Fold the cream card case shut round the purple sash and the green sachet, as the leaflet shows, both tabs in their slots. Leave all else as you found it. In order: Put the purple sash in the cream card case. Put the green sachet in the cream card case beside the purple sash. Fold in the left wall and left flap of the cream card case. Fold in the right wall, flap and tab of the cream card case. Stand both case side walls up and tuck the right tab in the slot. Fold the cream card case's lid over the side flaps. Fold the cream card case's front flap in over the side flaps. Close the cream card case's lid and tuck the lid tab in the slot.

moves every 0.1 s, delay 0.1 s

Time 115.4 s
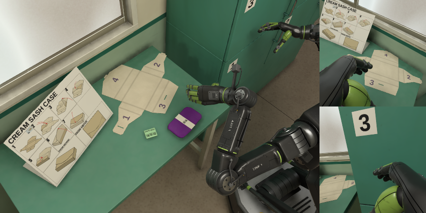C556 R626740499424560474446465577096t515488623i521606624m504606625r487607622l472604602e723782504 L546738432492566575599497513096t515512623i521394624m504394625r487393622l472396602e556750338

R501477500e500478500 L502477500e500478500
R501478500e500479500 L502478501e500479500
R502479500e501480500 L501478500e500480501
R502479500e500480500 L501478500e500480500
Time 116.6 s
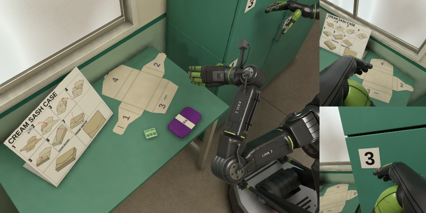C556 R626713499424560474446465577096t515488623i521606624m504606625r487607622l472604602e723754505 L546711432492565575599497513096t515512623i521394624m504394625r487393622l472396602e556721338

R501480499e500481500 L501480500e500481500
R501480499e500481500 L502480500e500482501
R502479500e500480500 L502478499e500481500
R502479500e500481500 L502479499e500481500
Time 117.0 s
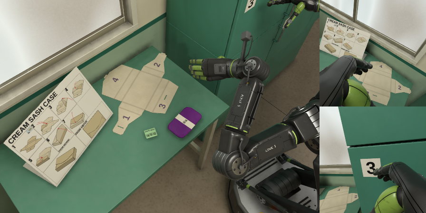C556 R626704499424560474446465577096t515488623i521606624m504606625r487607622l472604602e723745505 L546702432492565575599497513096t515512623i521394624m504394625r487393622l472396602e556712338

R502480500e500481500 L502480500e500481500
R502480499e501481499 L502480500e499482501
R502483499e502483498 L502483499e498488503
R502488499e503488498 L502488499e497494504
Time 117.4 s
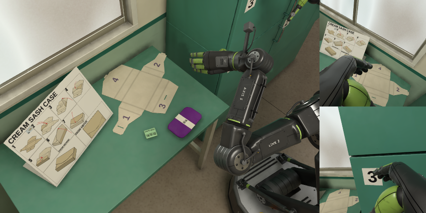C556 R626695499424560474446465577096t515488623i521606624m504606625r487607622l472604602e723736504 L546693432492565575599497513096t515512623i521394624m504394625r487393622l472396602e556704338

R502494500 L502493500e500497501
L502496500
hold
hold
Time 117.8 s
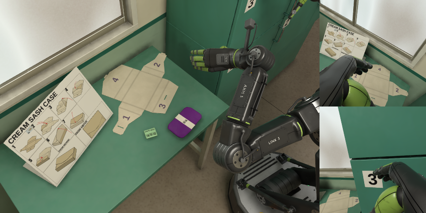C556 R626694499424560474446465577096t515488623i521606624m504606625r487607622l472604602e724733504 L546691432492565575599497513096t515512623i521394624m504394625r487393622l472396602e556702339

hold
hold
B500502501
B499510504
B498521510
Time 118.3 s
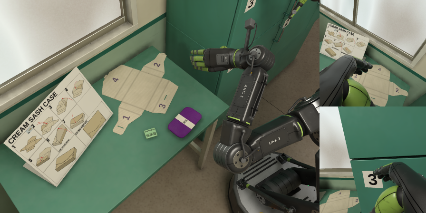C556 R626694499424560474446465577096t515488623i521606624m504606625r487607622l472604602e723733504 L546691432492565575599497513096t515512623i521394624m504394625r487393622l472396602e555702339

B497532515
B496541519
B496548522
B495552523
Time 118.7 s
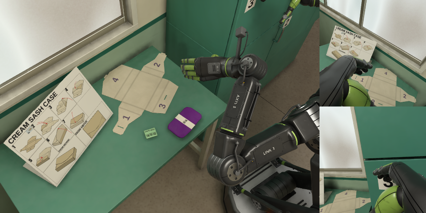C556 R612694489425559470443465574096t515488623i521606624m504606625r487607622l472604602e708733498 L534691420489566575598497517096t515512623i521394624m504394625r487393622l472396602e547703326

B495553524
B495550523
B495546521
B496539518
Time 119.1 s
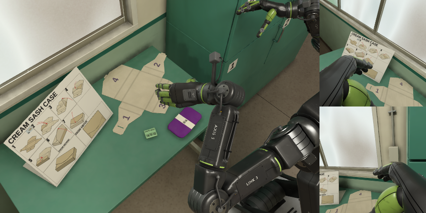C556 R585693469428560465438465570096t515488623i521606624m504606625r487607622l472604602e682733486 L513691394483565574597497524096t515512623i521394624m504394625r487393622l472396602e534702303

B498530514
B499519508
B500508503
B504506502
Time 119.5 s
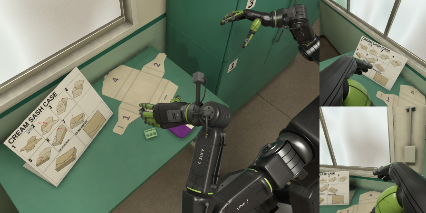C556 R571693457429560462435465567096t515488623i521606624m504606625r487607622l472604602e667733478 L502692378480565573596497528096t515512623i521394624m504394625r487393622l472396602e527700288

B511513503
B520524505
B527534507
B533541509
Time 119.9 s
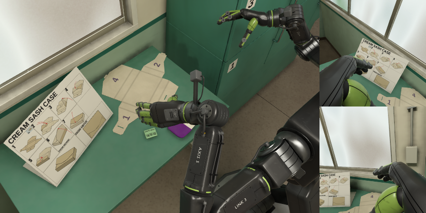C556 R566693457429559461434465567096t515488623i521606624m504606625r487607622l472604602e658733478 L498690378479565573596498529096t515512623i521394624m504394625r487393622l472396602e520702287

B536546509
L501499500 B538548510
B538547510
B536544509
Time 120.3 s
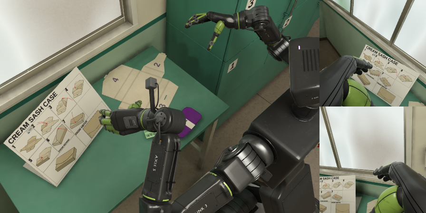C556 R534694454431560459432466565096t515488623i521606624m504606625r487607622l472604602e630733478 L468692373478565572595497532096t515512623i521394624m504394625r487393622l472396602e497702283

B531539508
B526533507
B520525506
B512515503
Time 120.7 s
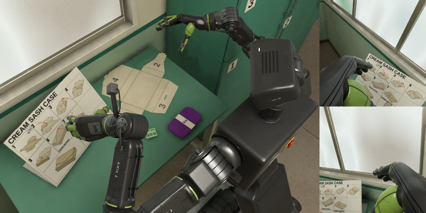C556 R509694451432560458430466563096t515488623i521606624m504606625r487607622l472604602e605733477 L446692368476566572594497534096t515512623i521394624m504394625r487393622l472396602e477702279

hold
hold
hold
hold
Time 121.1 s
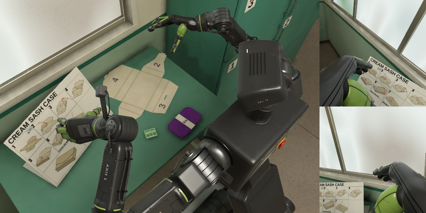C556 R505693450432560457430465563096t515488623i521606624m504606625r487607622l472604602e600733477 L442691367475565571594497535096t515512623i521394624m504394625r487393622l472396602e473701278

hold
hold
hold
hold
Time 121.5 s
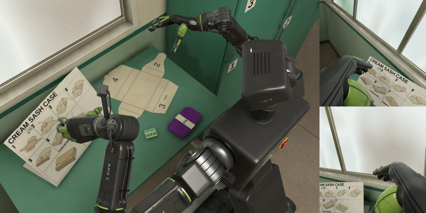C556 R505694450432560457430465563096t515488623i521606624m504606625r487607622l472604602e599733477 L441691367475565571594497535096t515512623i521394624m504394625r487393622l472396602e473702278

hold
hold
L501499500
Ri499500500m500490500r500497501
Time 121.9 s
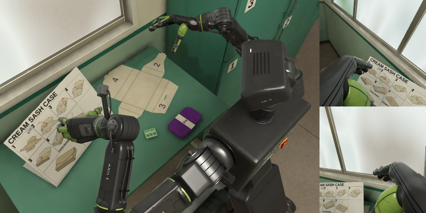C556 R505693450432560457430465563096t515488623i521606624m504606625r487607622l472604602e599733477 L442691367475565571594497535096t515512623i521394624m504394625r487393622l472396602e473702278

Ri497500500m500466493r500476499l501488505
Ri495500500m501445471r501442481l504457504
Ri495500500m502451457r502440455l507437481
Rm502473461r503462450l506450456
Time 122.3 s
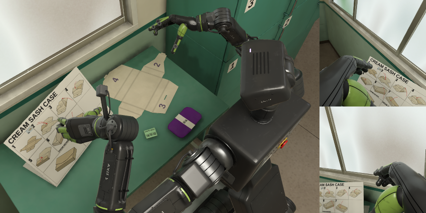C556 R505694450432560457430465563085t515488623i518605624m505570617r487578620l473588608e599733477 L441691367475565571594497535096t515512623i521394624m504394625r487393622l472396602e472702278

Rm501492480l503478457
Rm501497492r501499489l500498476
Rm500500495r500500498l500501492
Rr500501496l500501496
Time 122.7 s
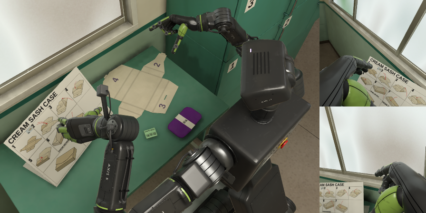C556 R505693450432560457430465563072t515488623i515605624m506543579r490540571l479538563e599733477 L442691367475565571594497535096t515512623i521394624m504394625r487393622l472396602e472702278

Lm500502500
Rr500500498 Li498500500m500519499r500511501l500502501
Rr500500499 Li496500500m500544485r500542494l502524507
Li495500500m502555462r502564467l506554496
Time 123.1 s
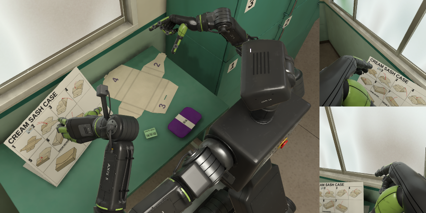C556 R505693450432560457430465563072t515488623i515605624m506544575r490540567l478539559e599733477 L442691367475565571594497535096t515512623i521394624m504399625r487396622l472396603e472702278

Rr500500499 Lm502541456r503551448l507561468
Li498500500m502518469l504538454
Ll502511463
Lm500501493l500500484
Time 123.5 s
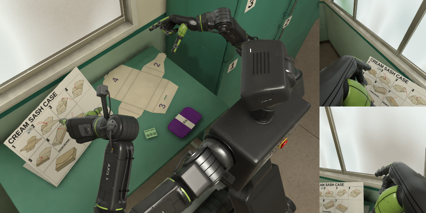C556 R505693450432560457430465563072t515488623i515605624m506544575r490540566l478539559e599733477 L442691367475565571594497535071t515512623i516396624m506456582r490460575l478462577e472702278

Lr500500495l501500494
Ll500500498
R501499498499499500500 Lr500499497
R501499494496498501500
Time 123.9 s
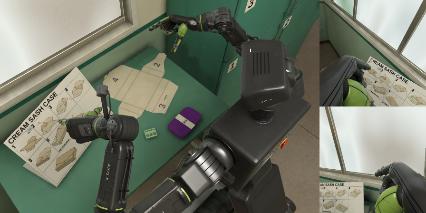C556 R505693450432560457430465563072t515488623i515605624m506544575r490540566l478539559e599733477 L442691367475565571594497535072t515512623i516395624m506457575r490460567l479461560e472702278

R501499488491496502500e502504499
R501500482485494502500e504504499
R501499478480492502500e504507498
R502498473475490503500e504510496
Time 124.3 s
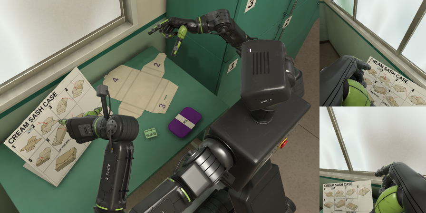C556 R505693445434552446427473563072t515488623i515605624m506544575r490540566l478539559e599734477 L441691367475565571594497535072t515512623i516395624m506457575r490459567l479461560e472702278

R505495470470488502500e506511496
R508492469464487501500e507512495
R510489470458486500500e508514494
R512486474453484497500e508515493
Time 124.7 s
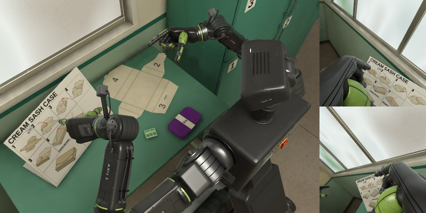C556 R506690431444518419417498556072t515488623i515605624m506544575r490540566l478539559e602739475 L441691367475565571594497535072t515512623i516395624m506457575r490459567l479461560e472702278

R514482481448483495500e508516492
R515480490443482493500e510516491
R514481500439481490500e511517490
R511484512436480487500e511517489
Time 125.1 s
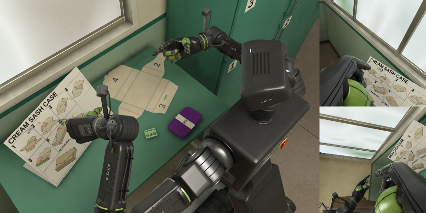C556 R512680422465453419409537519072t515488623i515605624m506544575r490540566l478539559e606746471 L442691367475565571594497535072t515512623i516395624m506457575r490459567l479461560e472702278

R507491523433479485500e512517489
R502500532430479484500e512517488
R497512540428480484500
R493527543426480484500
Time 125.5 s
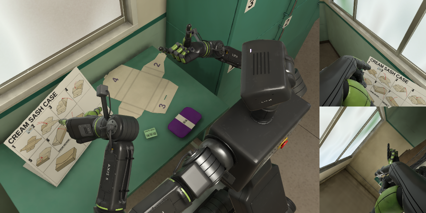C556 R515675434463408487424538447072t515488623i515605624m506544575r490540566l478539559e611753467 L442691367475565571594497535072t515512623i516395624m506457575r490459567l479461560e473702278

R491543542426482484500
R490557537426484484500e515515485
R492569529427487485500e515512486
R496578519428491485500e515511486
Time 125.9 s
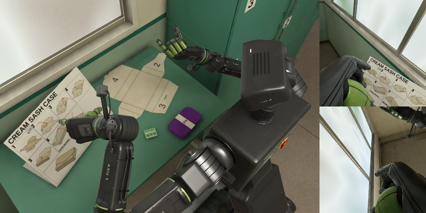C556 R509695455436453561446471421072t515488623i515605624m506544575r490540566l478539559e618759461 L441691367475565571594497535072t515512623i516395624m506457575r490459567l479461560e473702278

R501583508431495485500e515510486
R506585498434499485500e514509486
R512583488439503484500e513508487
R518577480444506483500e512506489
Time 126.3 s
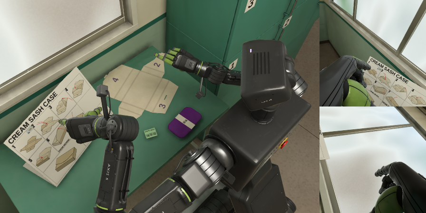C556 R508735459429540559438425477072t515488623i515605624m506544575r490540566l478539559e625764454 L442691367475565571594497535072t515512623i516395624m506457575r490459567l479461560e473702278

R522569475450508483500e511505490
R525561472456509483500e510504490
R527552470461510484500e509504491
R527542471467509484500e508503493
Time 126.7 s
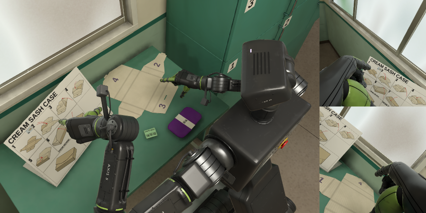C556 R518769447450586514423449538072t515488623i515605624m506544575r490540566l478539559e630767449 L442691367475565571594497535072t515512623i516395624m506457575r490459567l479461560e472702278

R525534474474508486500e506502494
R522526478480507488500e505501495
R518519483485506490500e503501496
R513511488489504493500e502501498
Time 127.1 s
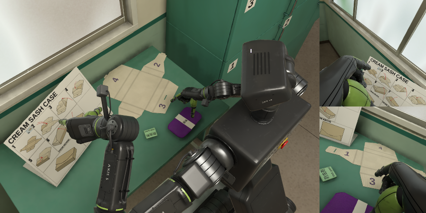C556 R529785433469593481423488562072t515488623i515605624m506544575r490540566l478539559e634768446 L442691367475565571594497535072t515512623i516395624m506457575r490459567l479461560e473702278

R508506493494502496500e500500499
Re499500500
hold
hold
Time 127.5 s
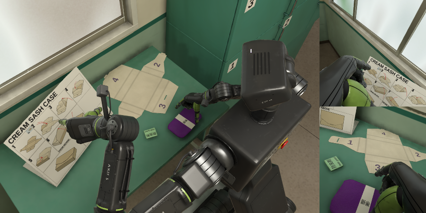C556 R533789429475593472425500566072t515488623i515605624m506544575r490540566l478539559e635768445 L442691367475565571594497535072t515512623i516395624m506457575r490459567l479461560e473702278

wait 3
R502499501
hold
hold
R501499500
hold
hold
L510517509498508501500t500494502i500506502
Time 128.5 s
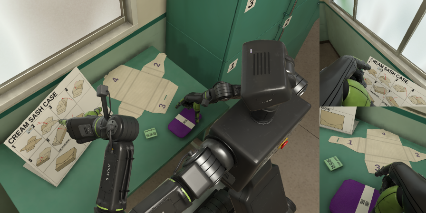C556 R533788430475593472425500566072t515488623i515605624m506544575r490540566l478539559e635768445 L442691367475565571594497535072t515512623i516395624m506457575r490459567l479461560e473702278

L519534517495516503500t500488501i500511501
L521541520494518503500i500512501
L521540520495518503500t500489499i500511496
L520537520495518503500t500491495i500512489
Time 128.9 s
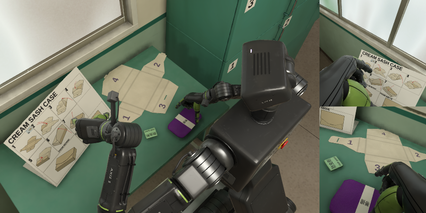C556 R533788430475593472425500566072t515488623i515605624m506544575r490540566l478539559e635768445 L448704373487569571599502517056t515502625i516406626m506457575r490459567l479461560e470719284

L513524513496512502500t500490490i500506492
Lt500496493i500504492
L502500500t499498495
Lt500498499i500502500r500500499
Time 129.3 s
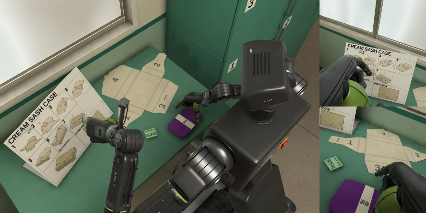C556 R533788430475593472425500566072t515488623i515605624m506544575r490540566l478539559e635768445 L453715378497573569600505499039t515490616i516416616m506457575r490459567l479461560e472731287

Lt500491498i500507500m500500498r500500498l500500498
Lt500497499i499502499m500500499r500500499l501500500
Lt500494499i500506498m500500498r500500498l500500499
L501498501t501492499i501508498m500500497r500500497l501500497
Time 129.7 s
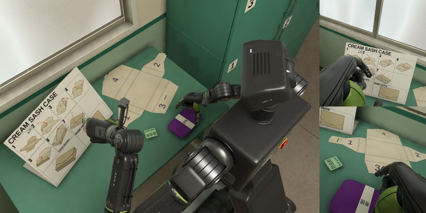C556 R533788430475593472425500566072t515488623i515605624m506544575r490540566l478539559e635768445 L453715378497573569600505499031t515485615i515422614m506457573r490459565l479461559e473731287

L502497501t501491498i502509497l501500497
Lt500506498i500493500m500500502r500500502l500500502
Lr500500502l500500502
Lt499509499
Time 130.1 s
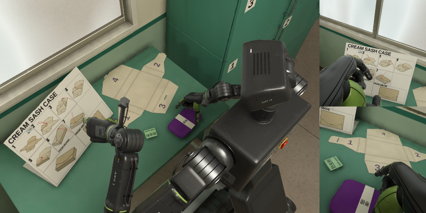C556 R533788430475593472425500566072t515488623i515605624m506544575r490540566l478539559e635768445 L454715378497573569600505499022t516479613i517428612m506457571r490460563l479461557e472730287

Li499497500r500500501l500500501
hold
L502505505500503500500e503502497
L502520518498509501500e504506499
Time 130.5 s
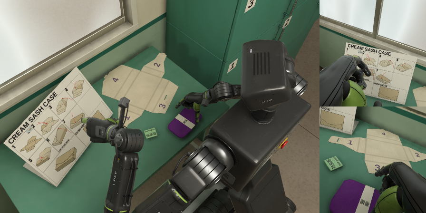C556 R533788430475593472425500566072t515488623i515605624m506544575r490540566l478539559e635768445 L454715378497573569600505499035t515488612i515418613m506456574r490460566l479461559e472730287

L502533529496514502500e502509503
L503537534496515503500e500510507
L505537533496516503500
L509538530496516503500
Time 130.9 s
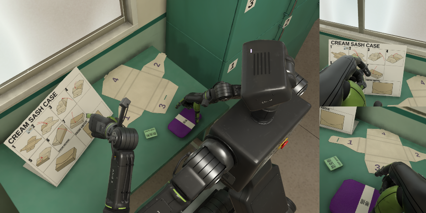C556 R533788430475593472425500566072t515488623i515605624m506544575r490540566l478539559e635768445 L454728389507576565598506481036t515488612i515418613m506456574r490460566l479461560e473733288

L513539526496516503500
L517537522495517503500
L520536518495518503500
L524536515496518504500
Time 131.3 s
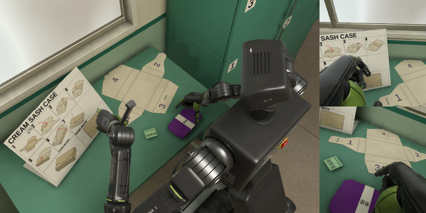C556 R533788430475593472425500566072t515488623i515605624m506544575r490540566l478539559e635768445 L460745400520581555590508457036t515488612i515418613m506456574r490460566l479461560e473740292

L527538513495518503500
L528538513495518503500
L528538513495518503500
L529538512495518503500
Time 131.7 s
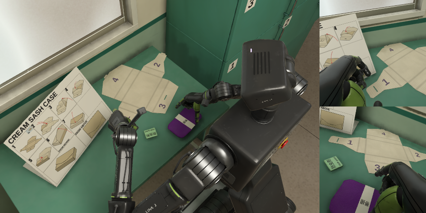C556 R533788430475593472425500566072t515488623i515605624m506544575r490540566l478539559e635768445 L471763406529586542574507433036t515488612i515418613m506456574r490460566l479461560e475746296

L530538512495518503500
L529538512495518503500
L529538512495518503500
L529538511495517503500
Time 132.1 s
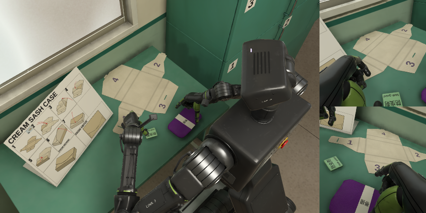C556 R533788430475593472425500566072t515488623i515605624m506544575r490540566l478539559e635768445 L484780411535590525552504415036t515488612i515418613m506456574r490460566l479461560e477752303

L525532509496515503500
L514516505
hold
L500498499500500500500
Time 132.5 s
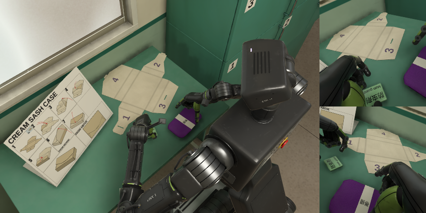C556 R533788430475593472425500566072t515488623i515605624m506544575r490540566l478539559e635768445 L493794415535593513533500406036t515488612i515418613m506456574r490460566l479461560e479757310

L500498499
hold
hold
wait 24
R500511499500500499500 L498510501
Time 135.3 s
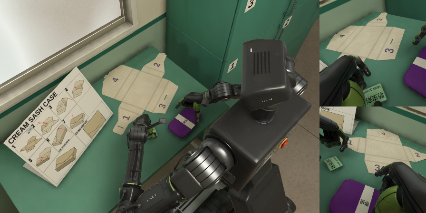C556 R533788430475593472425500566072t515488623i515605624m506544575r490540566l478539559e635768445 L493794415535593512533500406036t515488612i515418613m506456574r490460566l479461560e479757310

R500523499 L495520502
R500526499 L496521501
R500524500 L498519500
R501522499 L500518500
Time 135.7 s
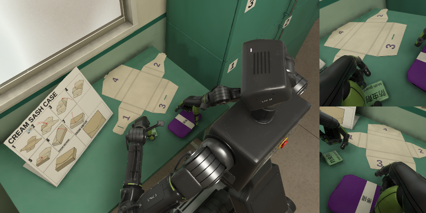C556 R533796430476593472425501566072t515488623i515605624m506544575r490540566l478539559e637769443 L492800415535593512533500406036t515488612i515418613m506456574r490460566l479461560e480759310

R501518499 L501516500
R501510500 L501509499
R501503500
hold
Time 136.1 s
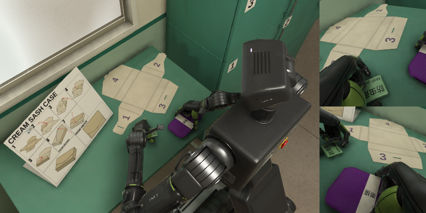C556 R533804429476593472425500566072t515488623i515605624m506544575r490540566l478539559e639769440 L492807415535593512533500406036t515488612i515418613m506456574r490460566l479461560e482760310

hold
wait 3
R500499499
hold
hold
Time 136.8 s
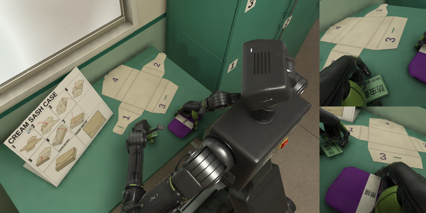C556 R533805429476593472425500566072t515488623i515605624m506544575r490540566l478539559e639769440 L491807415535593512533500406035t515488611i515418613m506456574r490460566l479461560e482760310

Lt499501501
hold
hold
hold
Lt499501500
hold
hold
hold
hold
hold
Lt499502501
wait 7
Lt499502500
hold
hold
hold
hold
Rt500504501i500492501 Lt500496496i501505495
Ri500490502 Lt500495495
Rt500504501i500491501 Lt501495496i501504496
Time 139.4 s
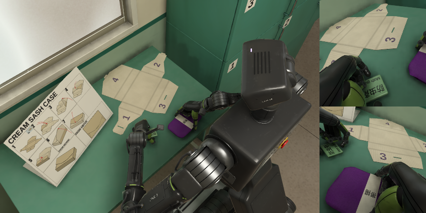C556 R533805429476593472425500566067t515490624i515601625m506544575r490540566l478539559e639769440 L492807415535593512533500406033t515487610i515421610m506456574r490460566l479461560e482760310

Rt500507501i500493501 Lt501495498i501503499
Rt500505501i500497501 Lt501495499i501505500
Rt500509502i500493501m500500498r500500498l501500499 Lt501495500i501505500
Rt500512503i500488502m500500497r500500497l501500497 L501499500i500505500
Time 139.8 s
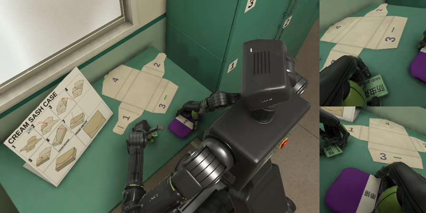C556 R533805429476593472425500566062t515493624i515597625m506544575r490540566l478539559e639769440 L491807415535593512533500406025t516481607i517426608m506456574r490460566l479461560e482760310

Rt500513502i500487501m500500497r500500497 Lt500499499i500502499
Rm500500497r500500497l501500497 Lt500496498i500504498m500500498r500500498l500499498
Rm500500497r500500497l500500498 Lt500494498i501506498m500500497r500500497l501500497
Ri501488501m500500497r500500497l500500498 Ll501500497
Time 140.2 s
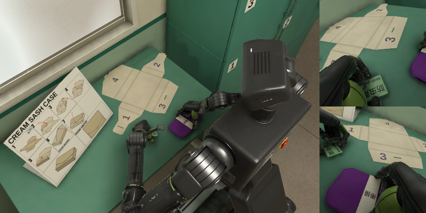C556 R533805429476593472425500566059t515495625i515594626m506544571r490540563l479539556e639769440 L492807415535593512533500406024t516481606i516427607m506456573r490460565l479461559e482760310

Rm500500497r500500497l500500498 Lm500500497r500500497l501499497
Lt500497499i500503499m500500497r500500497l501500498
Rm500500497r500501497l500501498 Lt500498499m500500497l500500498
Lm501500497r499499498l500500498
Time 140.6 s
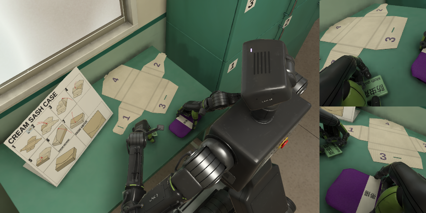C556 R533805429476593472425500566057t515497625i515593626m506544567r490540559l479540554e639769440 L492807415535593512533500406023t516480607i517427607m506456569r491460561l479460555e482760310

Rm500500497l500501498
Rt500511501i500489501m500500497r499501498 Ll500499499
hold
L500500499
